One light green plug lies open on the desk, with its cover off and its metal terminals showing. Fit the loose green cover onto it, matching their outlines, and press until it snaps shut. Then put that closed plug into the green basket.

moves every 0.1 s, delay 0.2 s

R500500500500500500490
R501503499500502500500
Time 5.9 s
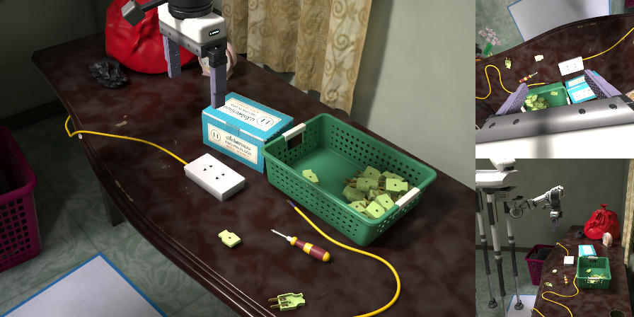C539 R483603423500600500438500578110e419559485

R503507497500505500480
R507517492499514499500
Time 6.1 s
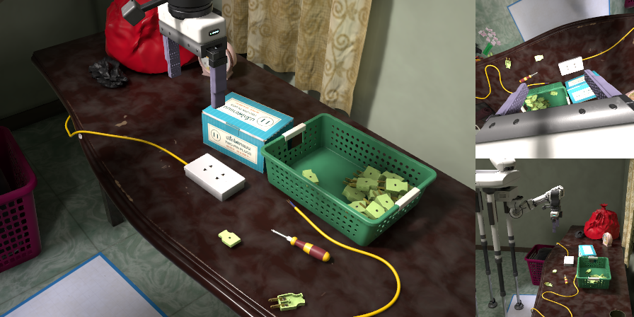C539 R483603423500600500438500578110e419559485

R512530487498525498487
R515541484497533498500e516530499
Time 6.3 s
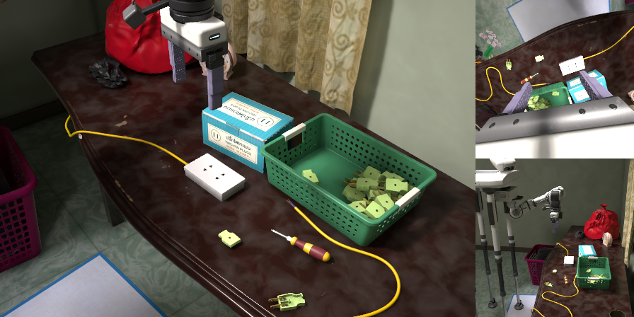C539 R483605422500600500442500581090e420560485

R515546483497536497490
R514548484497537496500
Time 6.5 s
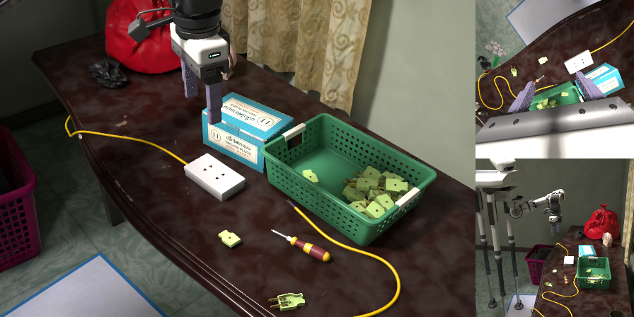C539 R486612419501600498460502591080e423565485

R513549485498538495490
R512551488498538495500e509534498
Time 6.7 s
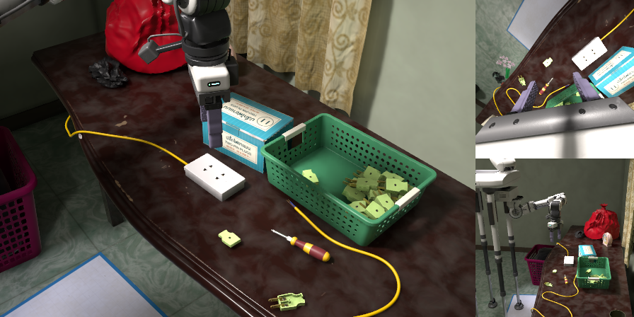C539 R490625415503600495492506599070e428576484

R510551489498538495490e506530498
R508550491498537494500
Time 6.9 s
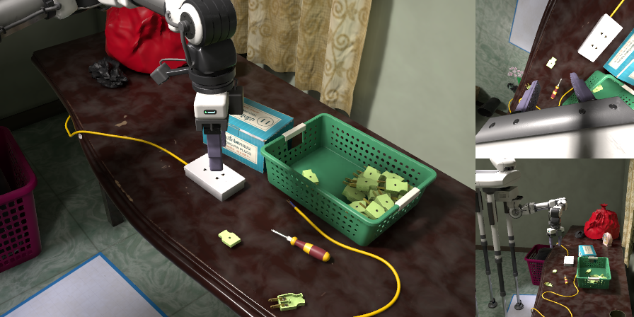C539 R493635412504600492519507598060e430583483

R506549493499536494500
R504544496499532494500
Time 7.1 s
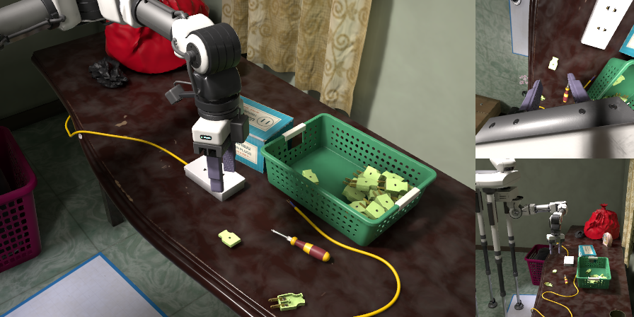C539 R494643410505599490539507592050e431586483

R502536497500526495500e498519501
R501525499500518496500e497511502
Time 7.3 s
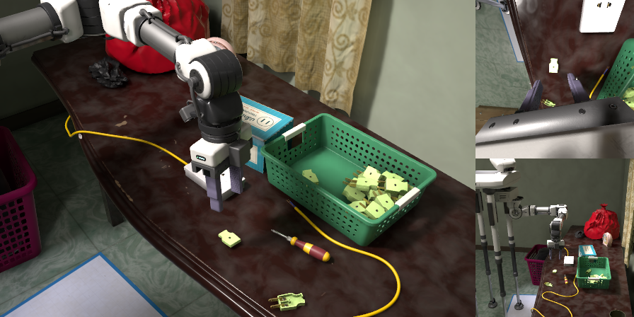C539 R495653409506599488561506579050e431593483

R501514500500511498500
R500507500500505499500
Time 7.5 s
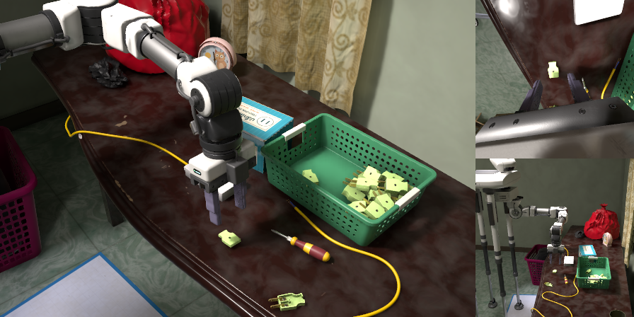C539 R495660408507599486573504568050e431598483

hold
R500500500
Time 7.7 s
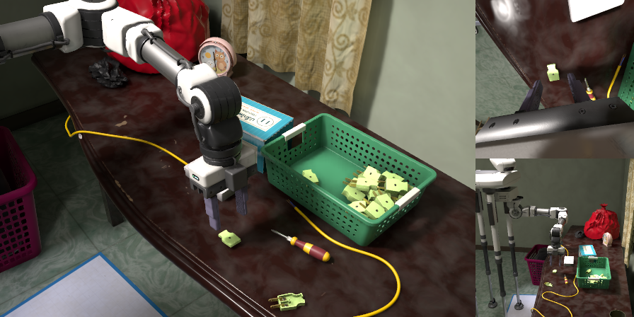C539 R496663408508599486578503563050e431600483

hold
hold
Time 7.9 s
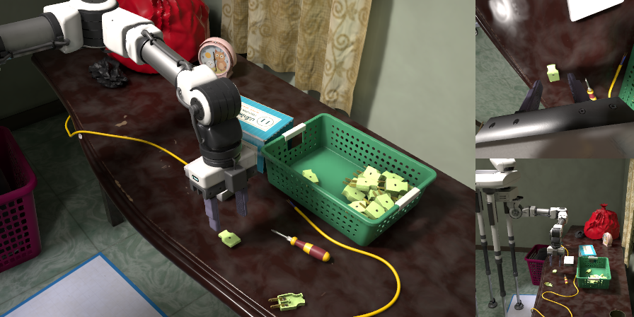C539 R495663408508599486578503562050e430600483

R500500500
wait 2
R499506499500500499497
R499512497501501499500
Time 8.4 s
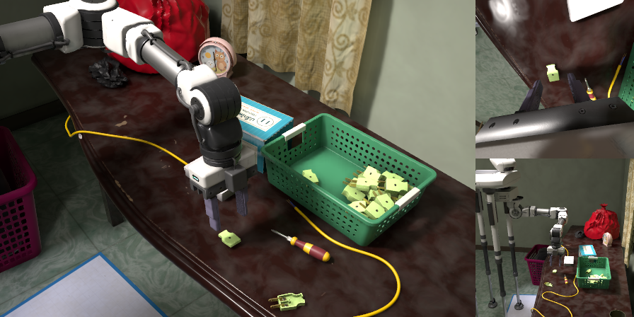C539 R496663408508599486578503563050e430600483

R499517496501501499500
R500518496501500499500
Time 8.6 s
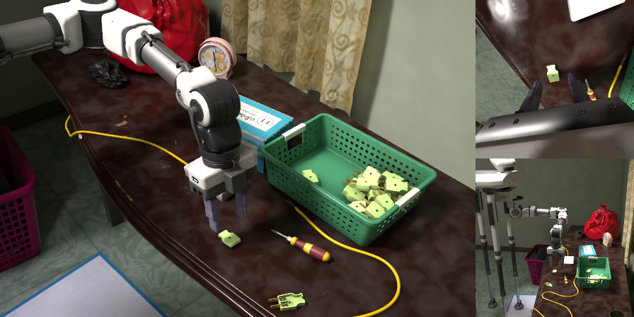C539 R495664408509599486578502563050e430600483

R500516497501500499491
R501512498
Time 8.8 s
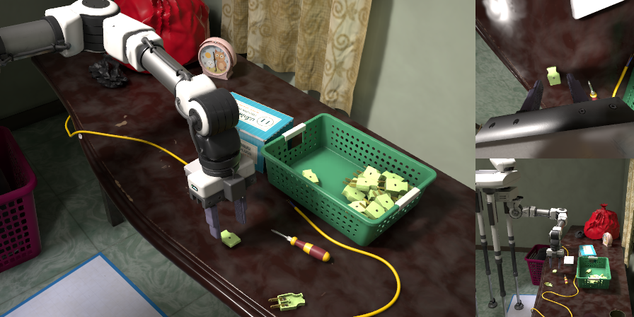C539 R495668407509599487578501562047e431602483

R501507499
hold
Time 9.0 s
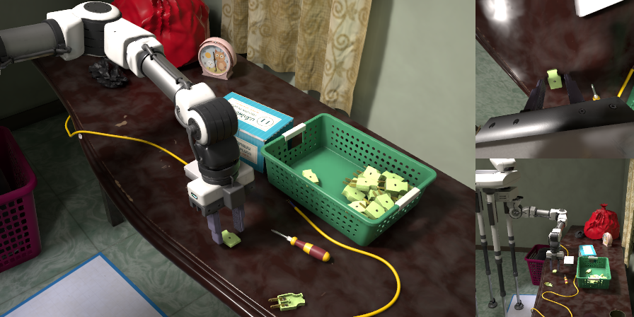C539 R495671407510599488578500562038e431604482

R500501500
R500500500500500500462
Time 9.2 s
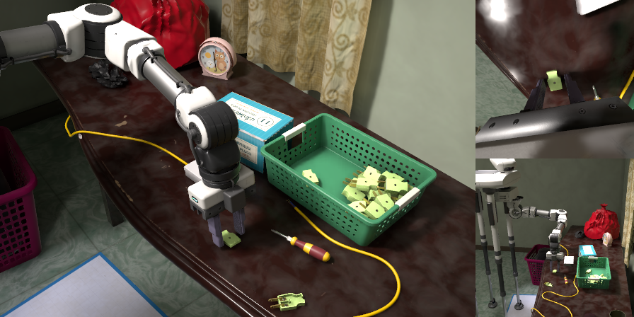C539 R496672407510599488578500562038e431605482

hold
hold
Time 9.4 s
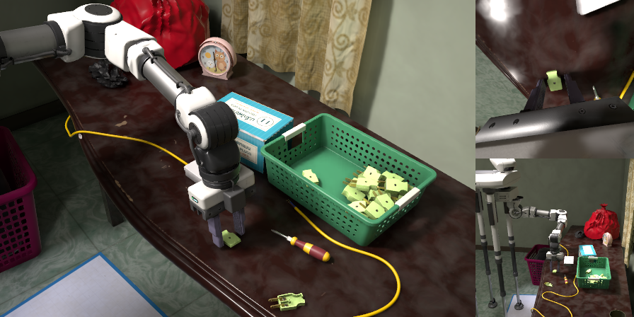C539 R496672407510599488578500562026e431605482

hold
hold
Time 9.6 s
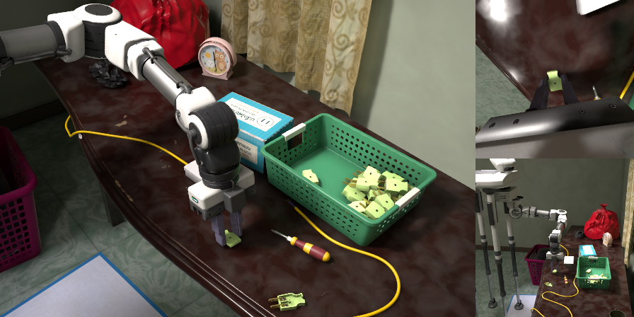C539 R496672407510599488578500562025e431605482

hold
R500497500
R500493500500502500500e500493501
R500483500501508499500e501486501
R501474499502516499500e503483499
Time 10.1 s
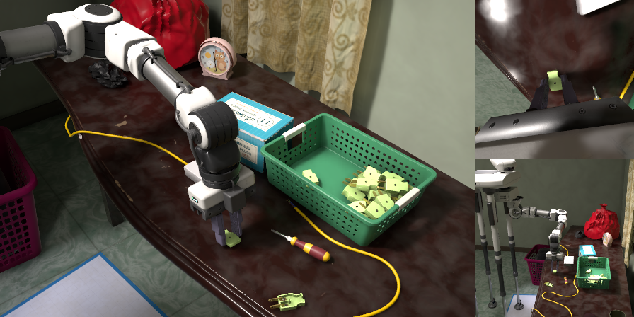C539 R496672407510599488578500562025e431605482

R503468495504527498500e508480494
R506469491505535498500e511479491
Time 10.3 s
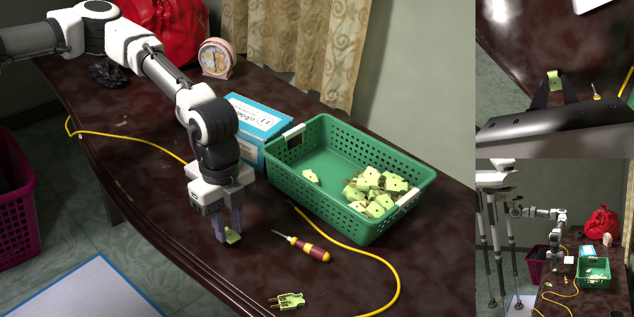C539 R496669407510599488581499558025e431602482

R511475485506538498500e519482481
R515482479506539499500e522487476
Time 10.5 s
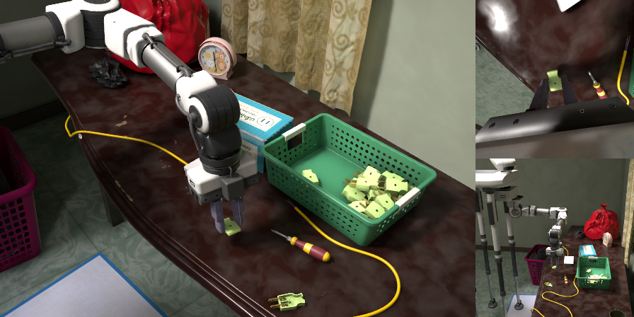C539 R496662406509599488590497543025e433598481

R519490474505540499500e524492471
R520497472504540499500e523497469
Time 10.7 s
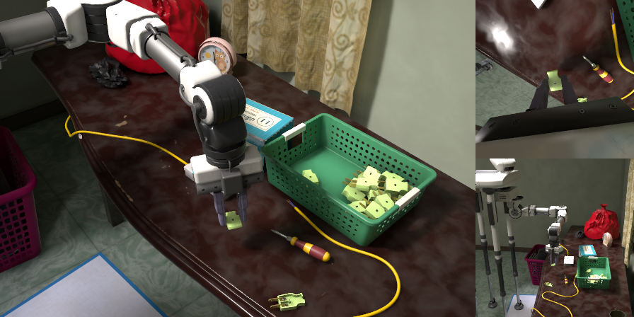C539 R498657403507599490598494517025e436594478

R521501473504540499500e522500467
R520502473504540499500e521500466
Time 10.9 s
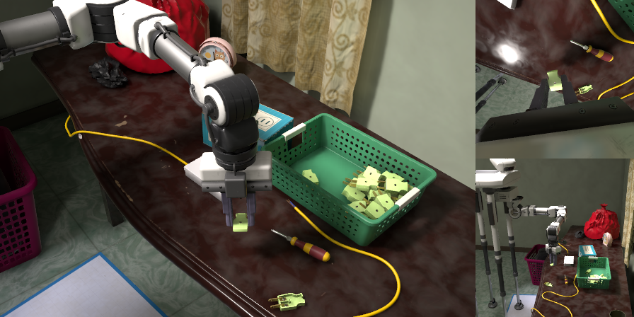C539 R502654398505600492599494488025e441592472

R520501472504540499500e519500465
R520501472504540499500e518499463
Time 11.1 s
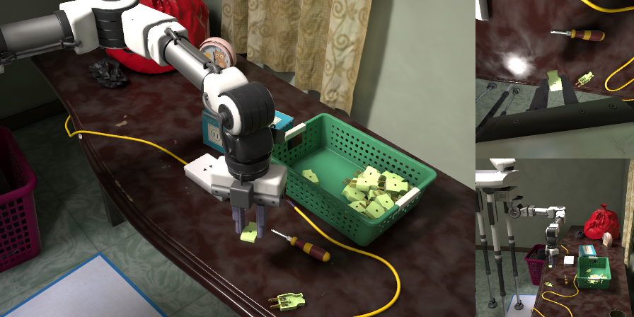C539 R506654392504600494592494461025e446592465

R520501473503539500500e516500463
R519501475503537501500e514500463
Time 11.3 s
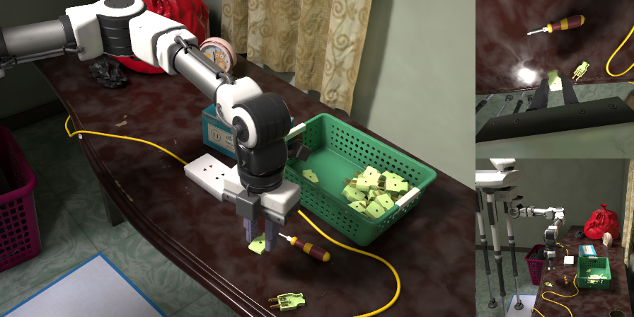C539 R510655387503600496577495436025e450592457

R516501479502531501500e511500468
R512500483502524500500
